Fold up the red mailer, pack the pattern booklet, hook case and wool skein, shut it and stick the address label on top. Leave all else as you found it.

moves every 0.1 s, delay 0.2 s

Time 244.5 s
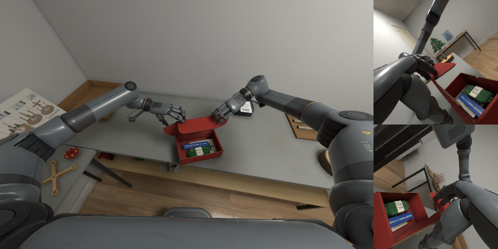C551 R544618353448585504439465429087t517495624i528597625m506599625r483599621e601564291 L486620346552585496416552515089t517505624i528400624m506399624r483401621e395576283 E501552

Re500495502 Li500504501
Re500488503 Li500504500
Re500484503 Lm500506501
R501501502e499485503 Li500504500
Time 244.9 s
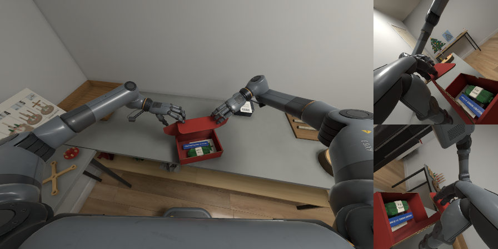C551 R544618353448585503439465429087t517495624i528597625m506598625r483599621e601563291 L486620346552585496416552515088t517505624i528401625m506399624r483401621e394576282 E501552

Ri500499501e498484503 Lm500506501
Re496482506
Re496484504 Li500503501m500506501
R500499502499501500500i500498500e496486504
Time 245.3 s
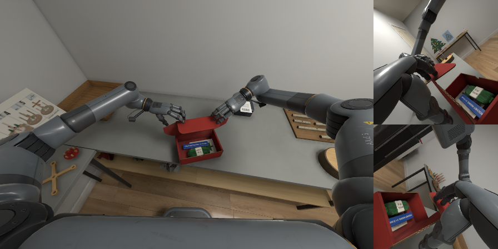C551 R544618353448585503439465429087t517495624i528598625m506598625r483599621e600557293 L486620346552585496416552515087t517505624i528402624m506400624r483401621e394576283 E501552

R499496504498501499500 Lm500506501
R496495508495503498500 Li500504501m500507502
R493497512489507496500
R492502514484509494500i500501499
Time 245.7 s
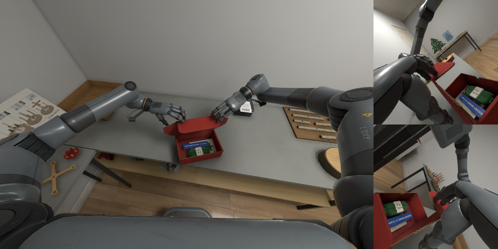C551 R543617354448586502437464431087t517495624i528597625m506599625r483599621e598551295 L486620346552585496416552515088t517505624i528401624m506400624r483401621e394576283 E501552

R492508515482507494500i500502499
R493510512484504496500
R496508507490501498500 Li499505502m500507500
R499507503494499500500
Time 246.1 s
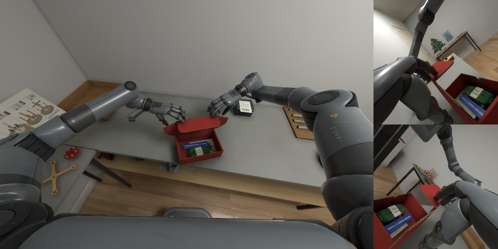C551 R540618359454588486428454448087t517495624i528598625m506599625r483599621e588557301 L486620346552585496416552515088t517505624i528401624m506401625r483401621e394576283 E501552

R503510500495499500500i500499501e477517505 Li499506502
R502509502496499500500i500498501e476514504
R498503504499497500500e479512502 L499507502500499502500
R497501504i499494502 Li500505500
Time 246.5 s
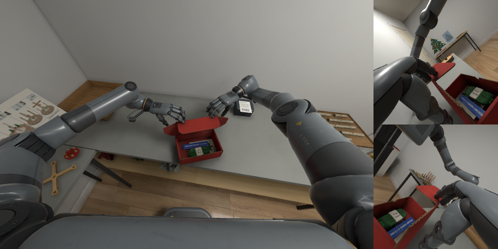C551 R540622359455586476428449453089t517495624i529602624m506599625r483599621e577567303 L486621346552585496416552515087t517505624i528402625m506401625r483401621e394576283 E501552

Ri499494501 Lm500507500
hold
L499506501
R503505501500502499500i499495501 L498506500499498503500i500504501
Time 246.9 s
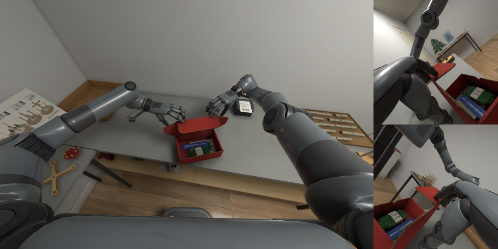C551 R539621359455585475429448452088t517495624i528600625m506599625r483599621e572570304 L486620346553585496416553515086t517505624i528402625m506401624r483401621e394576282 E501552

R504507500499505499500e518485500 L498507499498495502500
R505508498498509500500i499493502e529480496 L497507496498491501500e488494489
R505508495496514500500e539477490 L498506494497486500500
R505507493496517500500i499490502e544476485 L498507492496482499500i500504501
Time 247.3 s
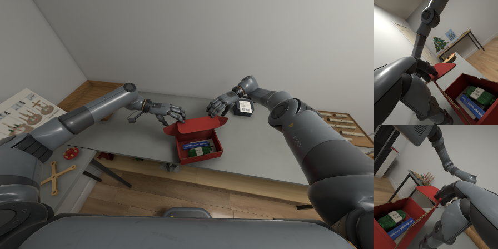C551 R540621359453585476427447456089t517495624i529602624m506599625r483599621e575566304 L486620345554584497416554510087t517505624i528402625m506400624r483401621e394576281 E501552

R503506492497519500500i499488502e544478482 L499507492496480499500m500508501
R501506491497521501500i499488502e543480477 L500507492497479499500i500502500
R499506490499522501500i499488502e541481474 L504505492499479499500m500502500
R497507490500521501500i499489502e536484471 L507505492500479499500m500499500
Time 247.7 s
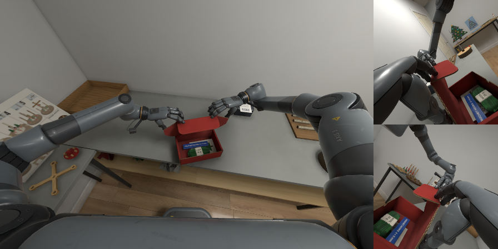C551 R542622356446582483420443480089t516495624i529601624m506599625r483599621e592557299 L486621342556583508419556485084t516505624i528402625m506406625r483401621e386573273 E501552

R494507490501519500500e530489474 L510505493501481499500m500498500
R491507491501518500500t502501500i499491502e525491476 L513504495501483499500i500501501m500496500
R485508492501516500500t503502500 L515503498501485499500t503500500m500496500
R480508492501512499500i499494502 L516503501501488500500m500496500
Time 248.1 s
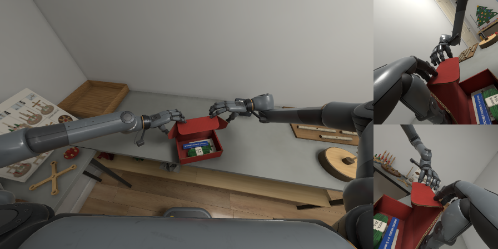C551 R540621353440580499420440504088t515493623i528596625m506599625r483599621e607551288 L489621340554581524428559463085t515506623i528403625m506406625r483401621e381564270 E501552

R478508493501505498500t504504501 L518504502501495501500t503497501i500501500m500497500
R478508493503499498500t503505501i499494501 L518505501503502501500t502496501m500498500
R484510490508498499500t502505502 L514506496507503502500i500500499
R492512486512499500500t501506502i500496501 L508508489512501503500t501495501i500499500
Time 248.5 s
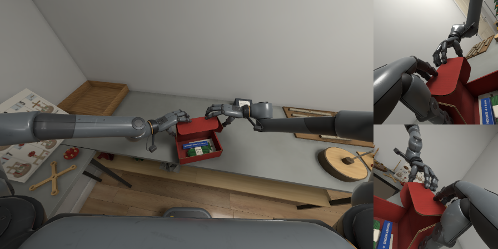C551 R534622350439579508422438512089t518492623i528596626m506599625r483599621e612549281 L496622340550580533434560455089t518508623i528403625m506401625r483401621e386551281 E501552

R498514483515500501500t500506502i500496501 L506510483515501504500t500495501i500499500
R500516481517501502500i500496501 L505512481517501504500m500501500e497521493
R501518482518501502500i500496500 L504514482518501504500e497527490
R501518485518500501500t500502500i500499500r500498500 L503514484518500504500m500502500e499525492
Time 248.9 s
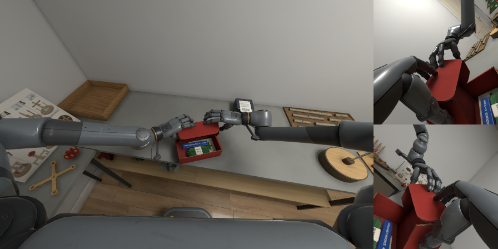C551 R533625344435573522425434499087t518495624i528597625m506600624r483599621e616553276 L499625335547575547430564468088t518506623i528402625m506400625r483401621e388554282 E501552

R503517487517501501500t499504500m500498500r500495500 L500514486517500503500t499496501e500520494
R506514489514502502500t499506501i500497501m500497500 L498512487515499502500e499519492
R509510493510503502500 L495508489510497501500m500502500
R510507497506504502500m500495500 L493505492506497500500i500501500
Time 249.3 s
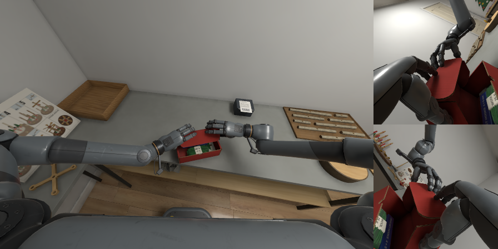C551 R535631337432562540428432483088t516496624i528600625m506602624r483595621e620559269 L500630328544562565427567485088t517505624i528401625m506400624r483401621e387565278 E501552

Rt502503501 L495502496m500502500
R503502501i499492502m500496501 Lt501500500m500500501
R502502501500501499500 Lt500502499m500499500
Rt501502500 Lt500503499
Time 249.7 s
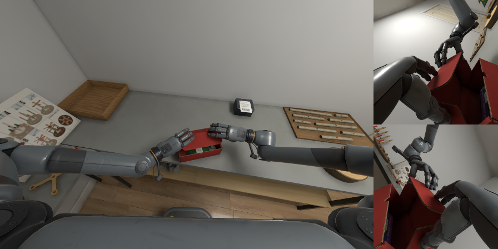C551 R537632336431556546430431480085t516499625i529601624m506600624r483594621e621561266 L497631325542557571428568488084t517502624i528402625m506402624r483401621e386569275 E501552

L500501501
hold
R501503502501500499500 L501501502
R499504504503499499500 L502502504501500500500
R498504504504500498500 L503503506503501501500
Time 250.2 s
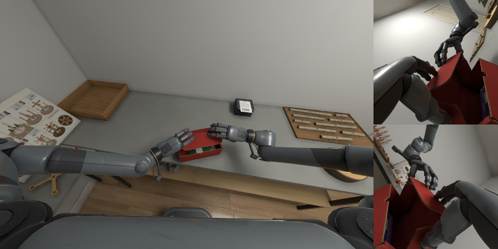C551 R538632336432556546430431480085t516499624i529601624m506600625r483594621e621561266 L497632325542557571428568488087t517505623i528402625m506401624r483401621e386569274 E501552

R497504504504501498500 L503504508503502502500
R497504501503503499500m500498500 L501504509503504502500
R497502497502506499500 L499502509502507501500
R498501493501509499500t501503501i499494501 L498501509501510500500
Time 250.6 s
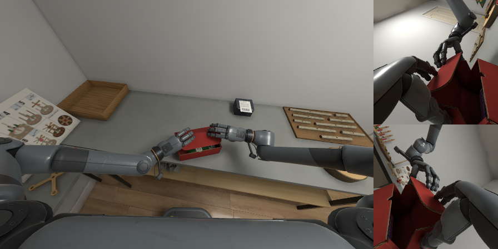C551 R537633337432554549430433477085t516498624i528600625m506599625r483594621e620563266 L498633327542555572426567492088t517506623i528402625m506401624r483401621e387570275 E501552

R498501491500512499500i500495501 L496500509500511500500t500498501
R497500491500511499500i500497500m500499500 L496500508500510500500t500497501
R497500493501508499500 L498500507500508500500
R498500496501505499500t501503500 L499501504500505500500t500497501
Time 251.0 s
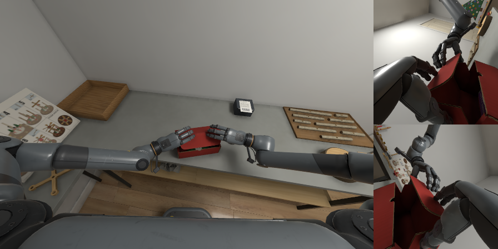C551 R537634335439554558427433485083t516499625i528598625m506598625r483594621e623563261 L498633331551554567425566503089t517507623i528401625m506401624r483401621e386568276 E501552

Rr500499500
Rt501502500 Lt500497501i500501501
Rt501500500i500499500 Lt500497501
Rt501499500r500499500 Lt500497500i500502501
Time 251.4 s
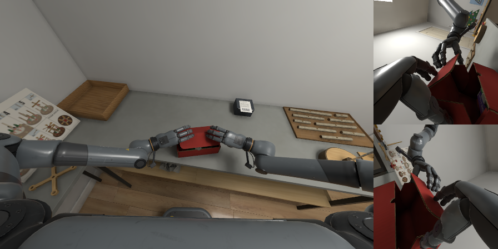C552 R536634333444554563426434491081t516500625i528596625m506597625r483594621e624563257 L497633332556554562426566509088t517506624i528401624m506401624r483401621e387567277 E501552

Rt501498500i500501500 L499497500
L495492498t500499500i500501500r500501500
L491485501496499500500i500499500
Rt501500500 L487479508489496501500t500502500m500499500r500499500
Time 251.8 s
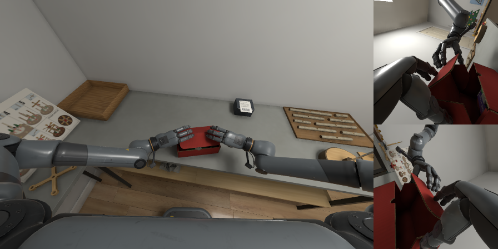C552 R536634333444554563426434491083t516498624i528597625m506597625r483593621e624563257 L497633332556554562426566509087t517505624i528401625m506401624r483401621e387567276 E501552

Rt501501500i500499500 L485478519481492502500t500506499i501494499m500494500r499494500
L485480530473489502500t500508498i501494498m500492500e499466505
Re500499500 L488482535469489502500t500504499i500497499m500496500e508460516
Rt501501500 L490485534468489502500t500505498i500496498m500495499r499494499
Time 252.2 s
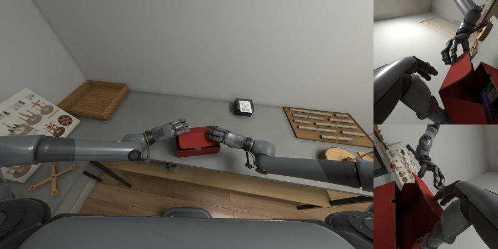C551 R536634333444554563426434491085t516496624i528598625m506597625r483592621e624563257 L491625336551565556425565494091t517507624i529399625m506399625r483400621e383558274 E501552

L492488530468488501500
L496495521467486499500
L498503514466485498500
L500509512465485498500
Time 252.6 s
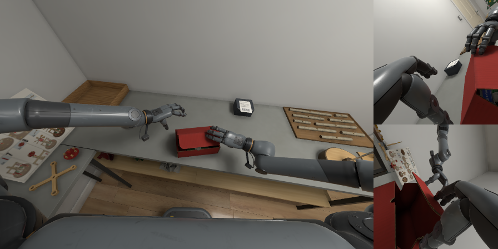C552 R536634333444554563426434491085t516496624i528599624m506597625r483592621e624563257 L486620349542587527428550452096t516514621i529397624m506392624r482392620e389540282 E501552

L501511510465485497500e531482521
L501512509465485497500e521498516
Rt501500500 L500513508465485497500e512512513
L500514508466484497500e505523510
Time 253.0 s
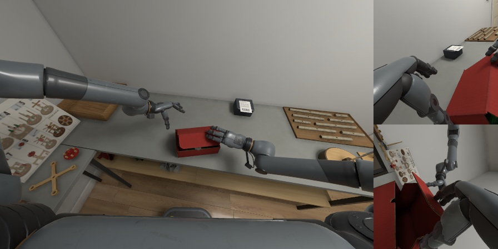C552 R536634333444554563426434491085t516496624i528599624m506597625r483592621e624563257 L486623353544589489444517419096t516515621i529396624m506391624r482391620e403527293 E501552

L500515508466484497500e501532508
L500515507466484497500e503536509
L502515506466485497500e507537509
Rt499500500 L510515506472487497500e512533509
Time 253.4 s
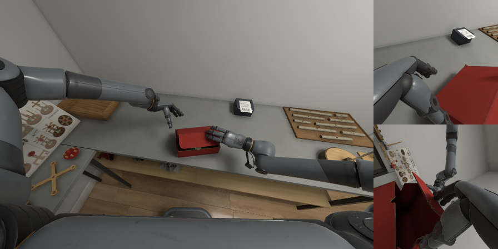C552 R536634333444554563426434491086t517496624i528599624m506597625r483592621e624563257 L487628356554572456464473411096t516515621i529396624m506391624r482391620e406537298 E501552

L520515506479490497500e518530510
L534516505488494498500
Rt501501500 L545516504495497499500
L545514502
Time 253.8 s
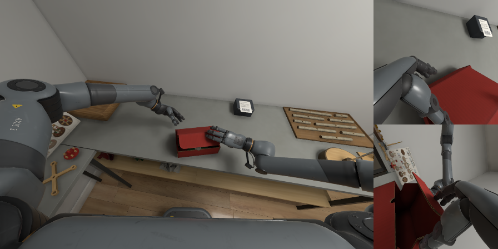C552 R536634333444554563426434491086t516496624i528599624m506597625r483592621e624563257 L492634358567546442478437425096t516515621i529396624m506391624r482391620e412552302 E501552

L538514499500500500500
R500500500501500498500 L523511493502501500500
R500499500504500494500 L509508489503501501500e502495501
R501497501509499489500 L501504492503500501500e499491501
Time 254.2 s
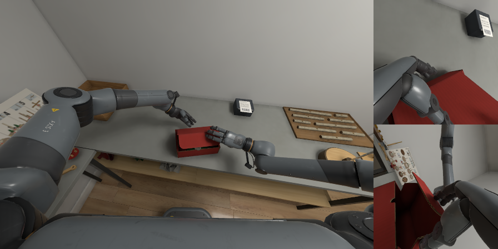C552 R536634333444554563426434491085t517496624i528599624m506597625r483592621e624563257 L510641359569542441479434428096t516515621i529396624m506391624r482391620e424560307 E501552

R501496501512499485500t500498500i500498501m500501500r499506500 L500501496502500501500e500494501
R502496502513499483500 Le499500500
R502499502508499489500t500499500
R500500501
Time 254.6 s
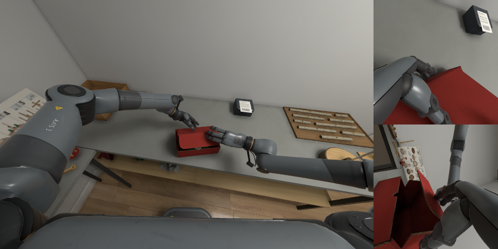C551 R537632334451554569417447483086t517496624i528600624m506597625r483594621e625560255 L513643355567545442479436426096t516515621i529396624m506391624r482391620e426557307 E501552

Ri500496501
Ri500496501
R500500500i500495501
hold
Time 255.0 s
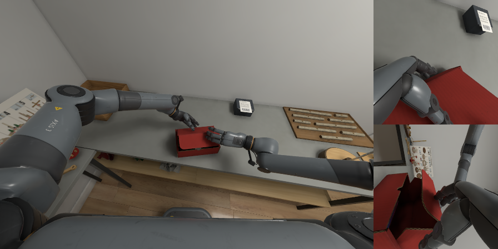C551 R537632334456553572413456479087t517495624i528600625m506598625r483598621e626559254 L513643355567545442479436426096t516515621i529396624m506391624r482391620e425558307 E501552

hold
hold
Ri500496500
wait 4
R502499503510499489500
R503498504518499479500 L501500499501501501500
R502502501516499481500 L501500498
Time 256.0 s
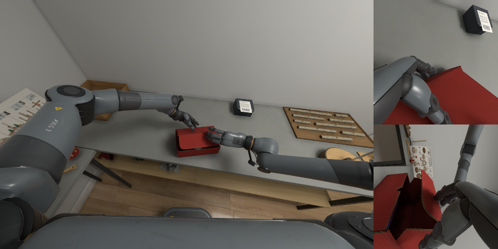C551 R537632334457553573412459478087t517495624i528599624m506598625r483598621e626559254 L513643355567545442479436426096t516515621i529396624m506391624r482391620e425558307 E501552

R500507497511499487500i499495502 L501500498502501501500
R498513495507500494500 L501500499502501501500r500502501
R497517494507500499500 L501501499502501501500
R497515495513501501500 L501501499502501501500r500503501
